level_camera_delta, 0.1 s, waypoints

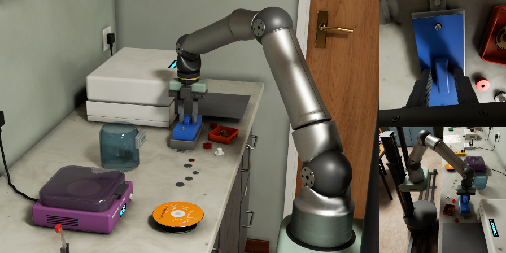R 0 682 1816, 0 100 0, 98 0 -20, 30. Camera 752, 0 36 93, 100 -1 0

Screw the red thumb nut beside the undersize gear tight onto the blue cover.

R500490500500501500500
